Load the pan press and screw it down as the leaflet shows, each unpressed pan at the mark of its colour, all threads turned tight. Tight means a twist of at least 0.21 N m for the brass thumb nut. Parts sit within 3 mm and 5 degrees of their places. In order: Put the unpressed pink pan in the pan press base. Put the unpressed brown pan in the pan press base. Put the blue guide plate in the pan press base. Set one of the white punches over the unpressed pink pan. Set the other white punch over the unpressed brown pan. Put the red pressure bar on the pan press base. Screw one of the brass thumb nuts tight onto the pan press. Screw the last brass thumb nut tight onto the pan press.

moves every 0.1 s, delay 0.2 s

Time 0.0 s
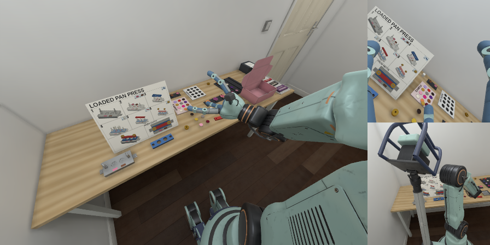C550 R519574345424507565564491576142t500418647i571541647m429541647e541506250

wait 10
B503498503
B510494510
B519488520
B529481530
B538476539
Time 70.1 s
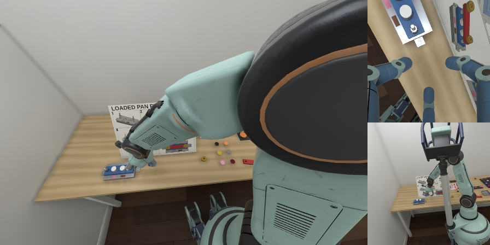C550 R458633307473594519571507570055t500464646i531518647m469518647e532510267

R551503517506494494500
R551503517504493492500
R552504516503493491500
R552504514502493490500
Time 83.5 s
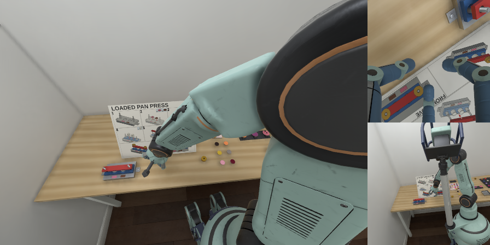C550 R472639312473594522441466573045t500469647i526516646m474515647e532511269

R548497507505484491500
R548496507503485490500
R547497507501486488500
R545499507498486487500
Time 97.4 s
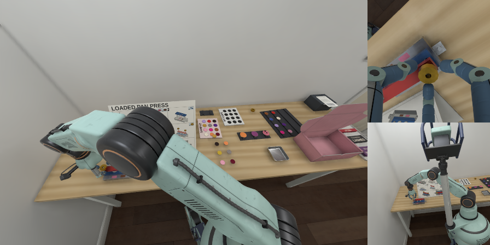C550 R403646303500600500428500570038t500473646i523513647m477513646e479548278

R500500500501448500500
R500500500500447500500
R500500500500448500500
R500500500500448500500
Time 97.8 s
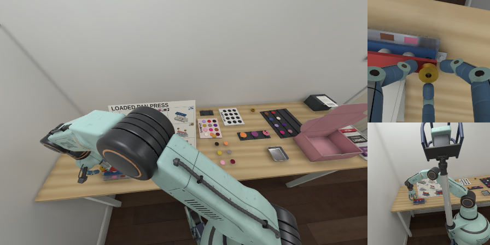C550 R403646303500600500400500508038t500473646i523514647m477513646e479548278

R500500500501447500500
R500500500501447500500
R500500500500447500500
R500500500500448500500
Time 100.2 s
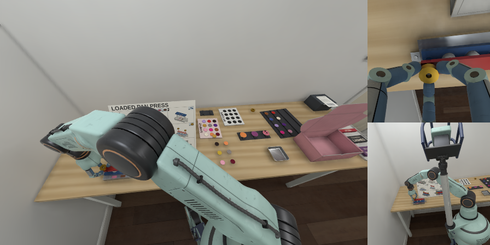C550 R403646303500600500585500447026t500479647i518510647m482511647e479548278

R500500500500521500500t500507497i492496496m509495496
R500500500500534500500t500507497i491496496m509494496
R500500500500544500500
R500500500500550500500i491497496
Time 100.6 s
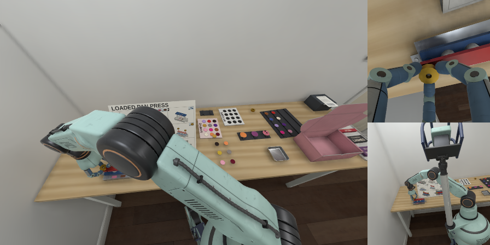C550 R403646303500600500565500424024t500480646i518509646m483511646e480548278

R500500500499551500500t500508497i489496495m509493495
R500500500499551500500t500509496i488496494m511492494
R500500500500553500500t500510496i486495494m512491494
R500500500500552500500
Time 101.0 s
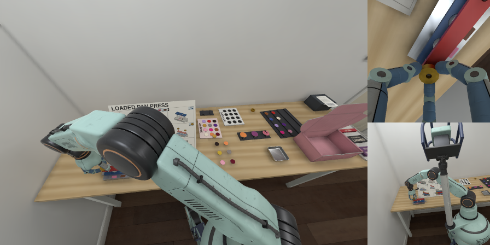C550 R403646303500600500485500401023t500481646i518509646m483511646e479548278

R500500500500552500500
R500500500499552500500
R500500500499552500500
R500500500500552500500
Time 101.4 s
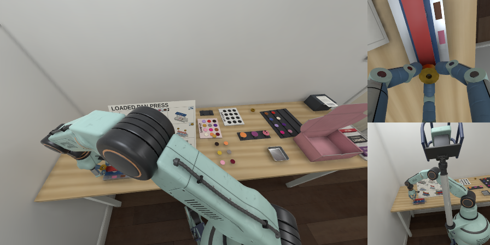C550 R404646303500600500426500432023t500481646i517509646m483511646e480548278

R499500500500553500500
R500500500499553500500
R500500500499553500500
R500500500500553500500
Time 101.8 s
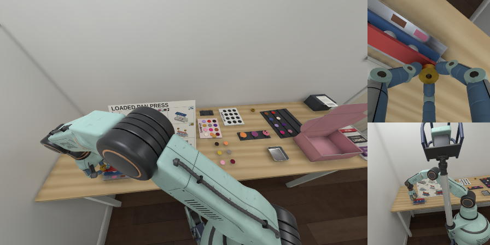C550 R404646302500600500401500514023t500481646i517509646m483511646e479548278

R500500500500551500500
R500500501500552500500
R500500501499552500500i487496494m513492493
R500500500499552501500
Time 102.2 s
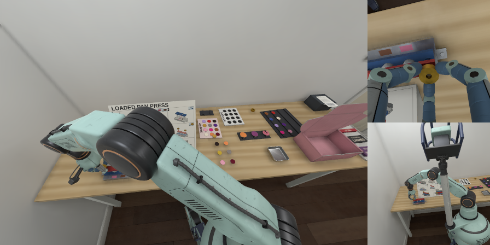C550 R403646302500600500439500580023t500481646i517509646m483510646e479548278

R500500500500552500500
R500500500500552500500
R500500500500553500500
R500500501500553500500
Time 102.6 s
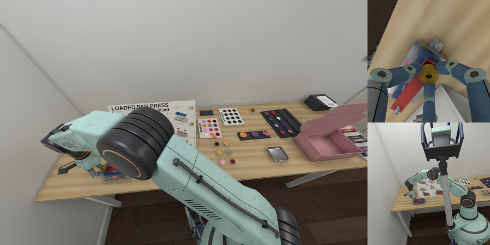C550 R403646302500600500502500600023t500481646i517510646m484511646e479548278

R500500500500551500500
R501500500500552500500
R501500500500551500500
R500500500500553500500
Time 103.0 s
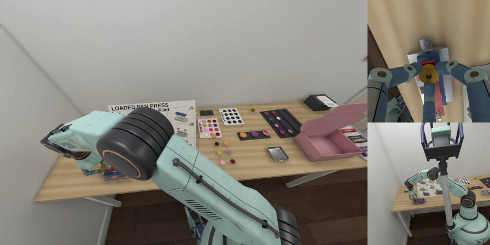C550 R403646302500600500572500569023t500481646i518509646m484511646e479548278

R500500500500552500500i486497494
R501500500499549500500
R501500500500531500500
R500500500500511500500
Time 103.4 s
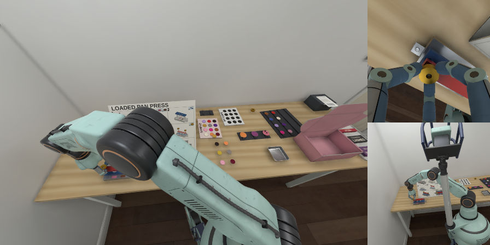C550 R403646303500600499600500494023t500481646i517510646m483510646e479548278

hold
hold
R501500499500497500500t500505498i493498497m507496497
R501499499500495500500t500499500i500499500m501500500
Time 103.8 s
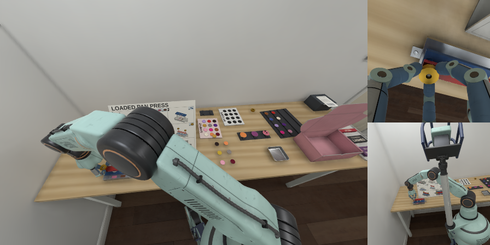C550 R403646303500600500600500490023t500481646i517510646m483511646e479548278

R500499500500494500500t500498500i502501500m498501500
R500500500500491500500t500496500i504502500m497503500
R500500500500481500500t500495500i505503500m495503500
R500500500501470500500t500494500m495503500
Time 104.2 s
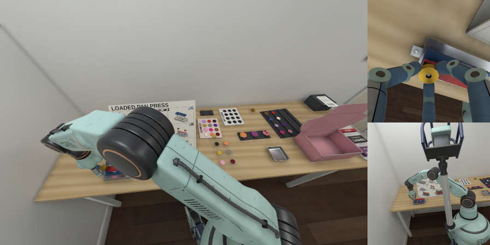C550 R403646303500600500600500500028t500478647i519511646m481511646e479548278

R500500500501459500500t500497500m497501500
R500500499500452500500
R500500500500448500500
R500500500500447500500
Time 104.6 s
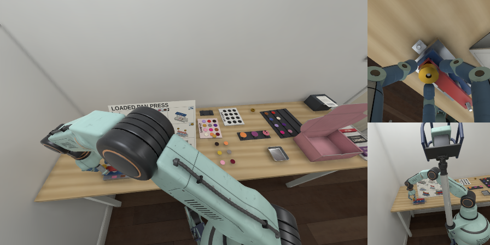C550 R403646302500600500584500554037t500473647i523513646m477514646e479548278

R500500500500448500500
R500500500500447500500
R500500500500447500500
R500500500500448500500
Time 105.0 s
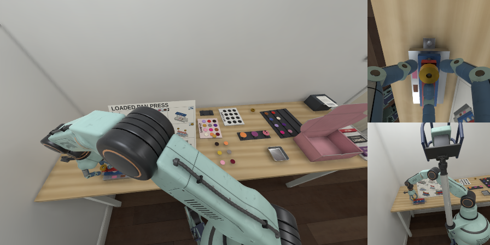C550 R403646302500600500511500599038t500473647i523513646m477514646e479548278

R500500500500447500500
R500500500501447500500
R500500500501447500500
R500500500500448500500
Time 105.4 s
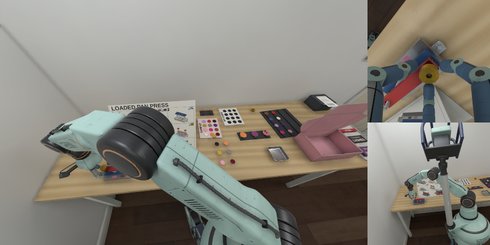C550 R403646302500600500445500583037t500473647i523513646m477514646e479548278

R500500501500446500500
R500500501500447500500
R500500500500447500500
R500500499500448500500
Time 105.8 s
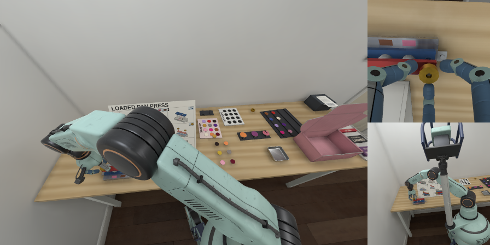C550 R403646303500600500400500510038t500473647i523513646m477514646e480548278

R500500500501447500500
R500500500501447500500
R500500500500447500500
R500500500500448500500
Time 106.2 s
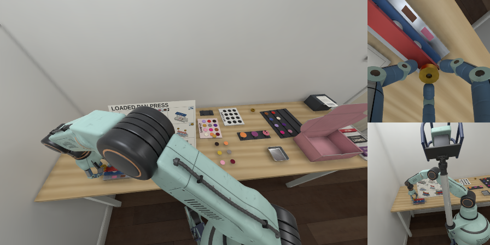C550 R403646303500600500417500444038t500473647i523513646m477514646e480548278

R500500500501447500500
R500500500501447500500
R500500500500447500500
R500500500500447500500
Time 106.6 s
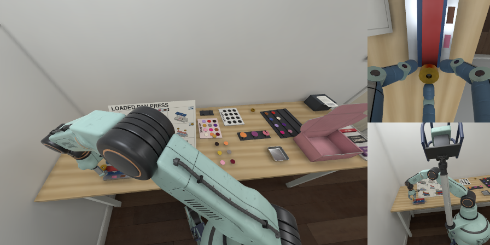C550 R403646303500600500482500402038t500473647i523513646m477514646e480548278

R500500500501448500500
R500500500501447500500
R500500500500447500500
R500500500500451500500
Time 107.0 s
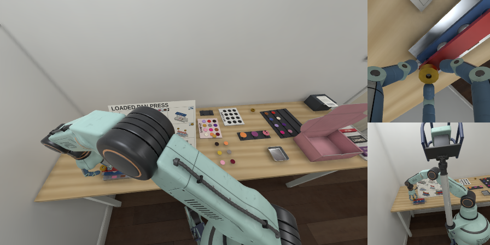C550 R403646303500600500565500424038t500473647i523513646m477514646e479548278

R500500500500469500500
R500500500500489500500
R500500500
hold
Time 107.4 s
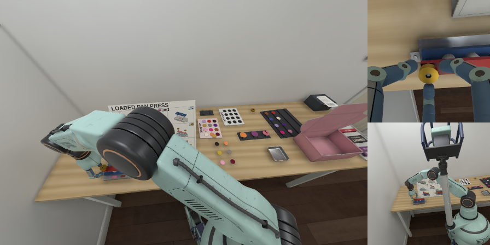C550 R403646303500600500588500453038t500473647i523513646m477514646e479548278

Rt500505500i495498500m504498500
R500500500500501500500i492496500
R499500500500502500500t500505500i496498500
R499500500500503500500t500505500i496498500m504498500
R500500500500503500500t500505500i500499500m504498500
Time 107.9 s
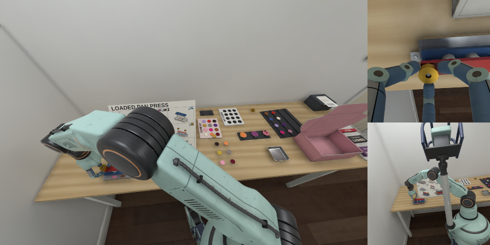C550 R403646303500600500587500451028t500478647i518511647m480512646e479548278

R500500500500503500500m504497500
R500500500500504500500t500503498i495497498m504497498
R500500500500506500500t500507496i489494495m509494495
R501500500500509500500
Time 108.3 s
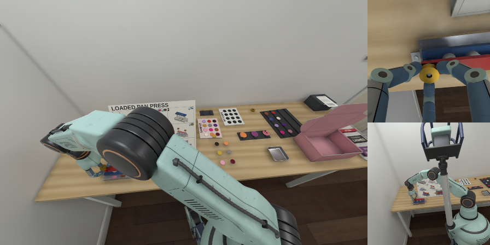C550 R403646303500600500584500446025t500480647i518510647m482511647e479548278

R500500500500521500500
R500500500500534500500t500507497
R500500500500544500500
R500500500500549500500
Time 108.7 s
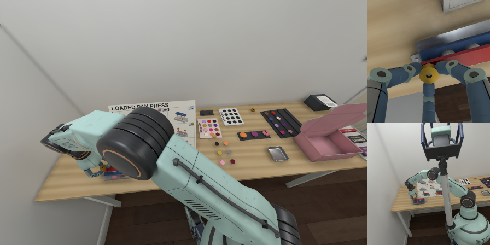C550 R403646302500600500558500419024t500480646i518510646m483510646e479548278

R500500500499551500500t500508497i489495495m509495496
R500500500499552500500t500509496i487494494m510494495
R500500500500552500500t500510495i486494493m511493494
R500500499500551500500t500510496
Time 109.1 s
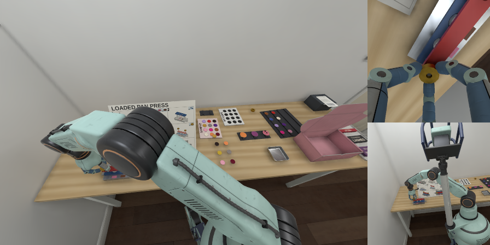C550 R403646303500600500494500400024t500480646i518510646m483510646e479548278

R500500499500552500500
R500499500499553500500
R500499500499553500500
R500500500500552500500
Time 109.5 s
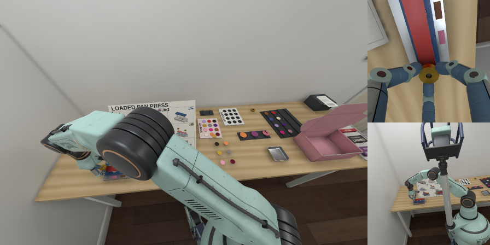C550 R403646303500600500420500440023t500480646i517510646m483510646e479548278

R500500500500552500500
R500500500500552500500
R499500500499552500500
R499500500499553501500
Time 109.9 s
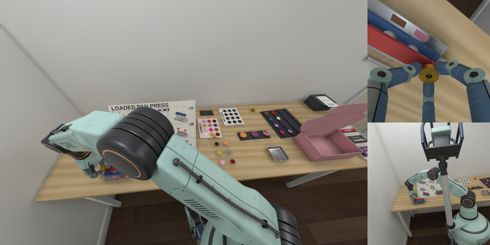C550 R403646303500600500400500503023t500481646i517510646m483510646e479548278

R500500500500552500500m512495494
R500500500500552500500
R499500500500552500500
R499499500500552500500
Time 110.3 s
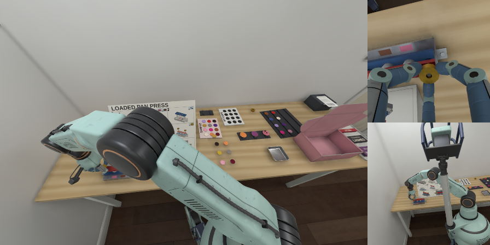C550 R403646302500600500432500573023t500481646i517510646m483510646e479548278

R499500500500553500500
R500500500500551501500
R500500500500552501500
R500500501499552500500
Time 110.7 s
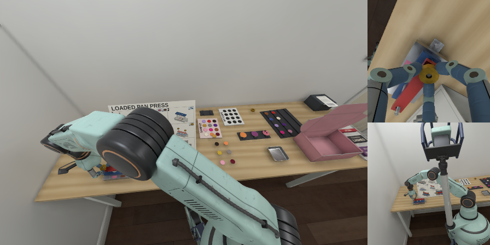C550 R403646302500600500512500599023t500481646i517510646m483510646e479548278

R500500501499552500500
R500500500500551500500
R500500500500551500500
R500500500500552500500
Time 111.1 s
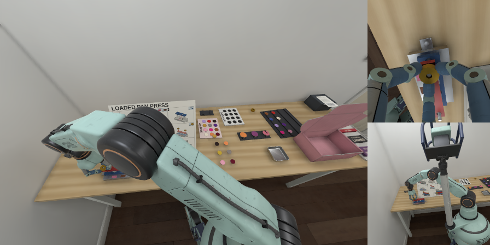C550 R403646302500600500578500562023t500481646i517510646m483510646e479548278

R500500500500553500500
R500500500500548500500
R500500500500530500500
R500500500500511500500
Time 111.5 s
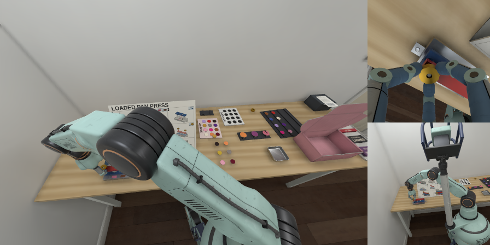C550 R403646302500600500600500500023t500481646i517510646m483510646e479548278

hold
hold
R500499500500497500500t500507497i490494496m509495496
R500499500500495500500t500503499i497498499m503498499
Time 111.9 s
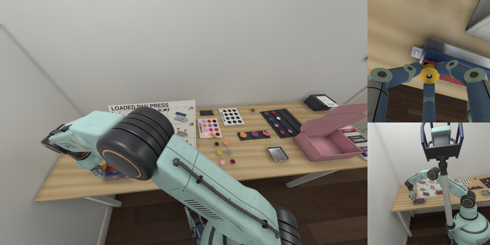C550 R403646302500600500600500491023t500481646i517510646m483510646e479548278

R500499500500494500500t500499500i501500500m499501500
R500500500500491500500t500497500i503501500m498502500
R500500500500481500500t500495500i504502500m496503500
R500500500500470500500t500494500i505502500m495503500
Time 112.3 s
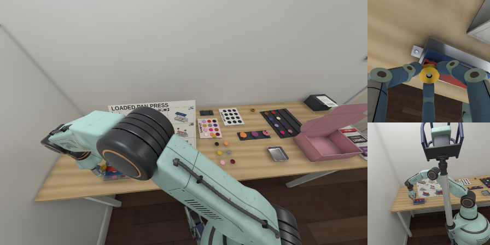C550 R403646302500600500600500500027t500479646i519511647m481511646e479548278

R500500500500460500500m496502500
R500500500500452500500m498501500
R500500500500447500500i501501500
R500500500501447500500
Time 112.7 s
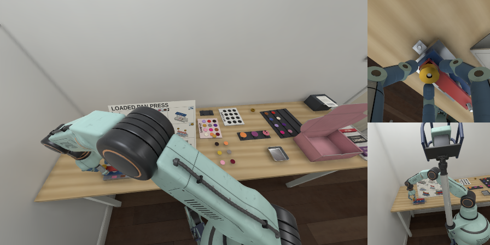C550 R403646302500600500584500555037t500473646i523513647m477514646e479548278

R500500500501448500500
R500500500500448500500
R500500501500448500500
R500500501500447500500
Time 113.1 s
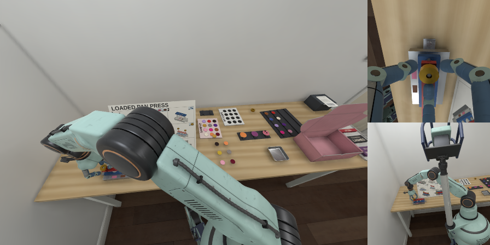C550 R403646302500600500520500598038t500473646i524514647m477514646e479548278

R500500500501448500500
R500500499501447500500
R500500499500447500500
R500500500500446500500
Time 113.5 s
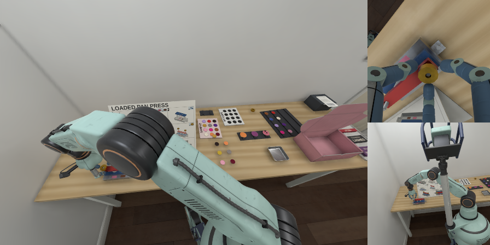C550 R403646302500600500445500584038t500473646i524514647m477514646e479548278

R500500501500448500500
R500500500501448500500
R500500500501447500500
R500500500501447500500
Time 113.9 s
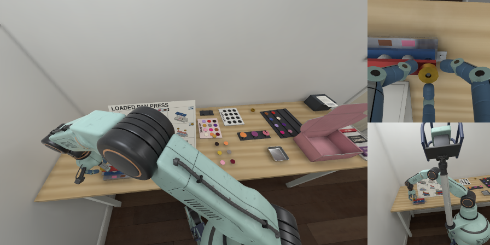C550 R403646302499600500402500519038t500473646i524514647m477514646e479548278

R500500500500447500500
R500500500500446499500
R500500500501447500500
R500500500501448500500
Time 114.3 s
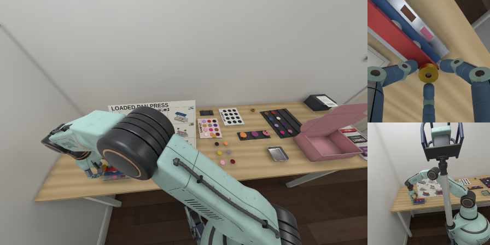C550 R403646303500600500424500435038t500473646i524514647m477514646e479548278

R500500500500447500500
R500500500500447500500
R500500500501447500500
R500500500501447500500
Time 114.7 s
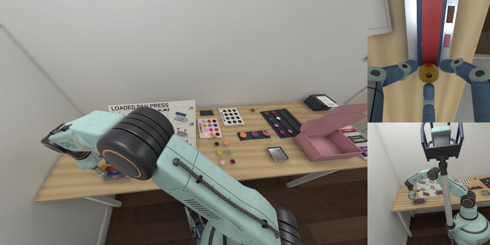C550 R403646303500600500482500402038t500473646i524514647m477514646e479548278

R500500500500447500500
R500500500500447500500
R500500500501447500500
R500500500501451500500
